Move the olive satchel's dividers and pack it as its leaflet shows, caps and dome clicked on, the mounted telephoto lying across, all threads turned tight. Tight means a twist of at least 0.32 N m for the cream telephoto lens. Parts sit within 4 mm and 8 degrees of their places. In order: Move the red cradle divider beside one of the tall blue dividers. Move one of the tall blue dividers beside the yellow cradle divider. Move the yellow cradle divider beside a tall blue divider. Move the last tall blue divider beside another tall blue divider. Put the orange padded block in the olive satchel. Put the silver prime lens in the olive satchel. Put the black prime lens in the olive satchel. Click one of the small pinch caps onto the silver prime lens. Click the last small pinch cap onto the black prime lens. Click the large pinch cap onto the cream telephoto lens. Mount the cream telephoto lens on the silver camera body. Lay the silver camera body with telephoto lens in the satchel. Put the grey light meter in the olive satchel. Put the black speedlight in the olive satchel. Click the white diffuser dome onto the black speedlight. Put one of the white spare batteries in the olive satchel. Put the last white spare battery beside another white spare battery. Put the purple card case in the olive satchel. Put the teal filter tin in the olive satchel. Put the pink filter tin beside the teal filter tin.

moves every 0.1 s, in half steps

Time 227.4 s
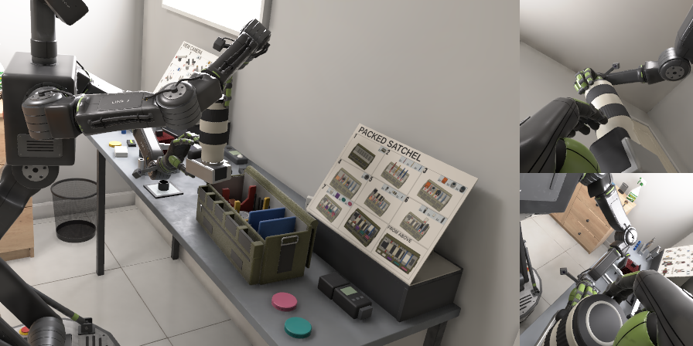C522 R485600618498600498431500573069t515504624i524590625m507588625r490543556l478542551e466588553 L470649625566493425507600497088t515505624i521402626m504401625r488401622l472402606e403643719

L525496466
L518496473
L514496481
L507496491
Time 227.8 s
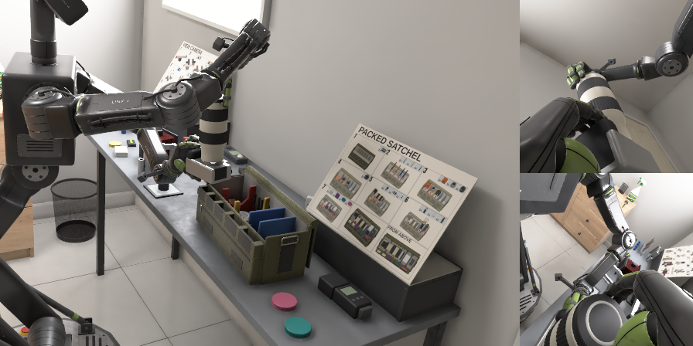C522 R485600618498600498431500573069t515504624i524590625m507588625r490543556l478542551e466588553 L474648620566493425507600497088t515505624i521402626m504401625r488401622l472402606e408644713

hold
hold
hold
hold
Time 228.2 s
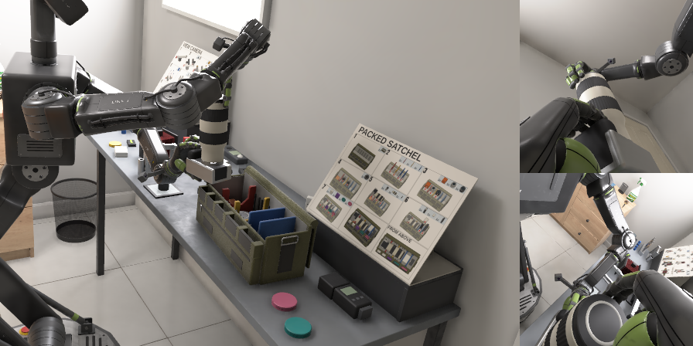C522 R485600618498600498431500573069t515504624i524590625m507588625r490543556l478542551e466588553 L474648620566493425507600497088t515505624i521402626m504401625r488401622l472402606e408644713

L496498500
hold
L494498501
hold
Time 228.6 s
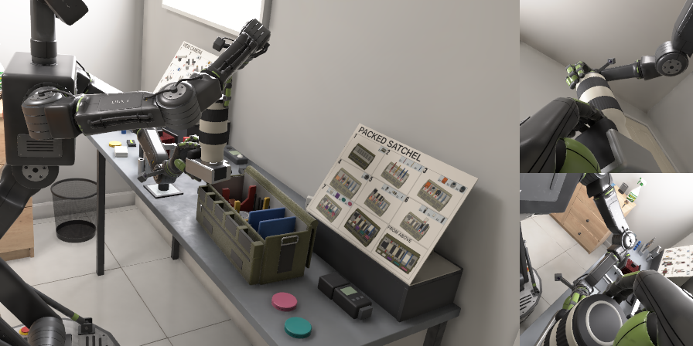C522 R485600618498600498431500573069t515504624i524590625m507588625r490543556l478542551e466588553 L474648620566493425507600497088t515505624i521402626m504401625r488401622l472402606e408644713

L496498500
hold
hold
hold
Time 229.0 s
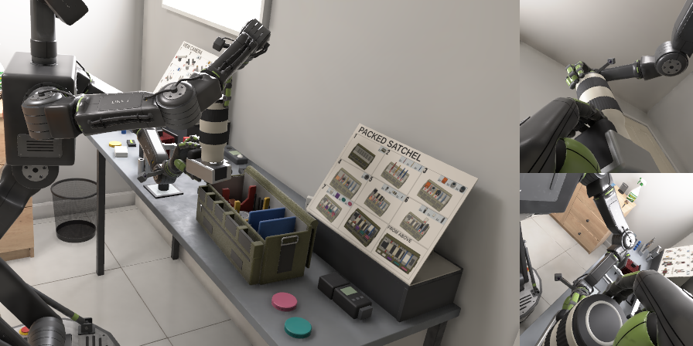C522 R485600618498600498431500573069t515504624i524590625m507588625r490543556l478542551e466588553 L474648620566493425507600497088t515505624i521402626m504401625r488401622l472402606e408644713

L500496502502502500500
L504496504
hold
hold
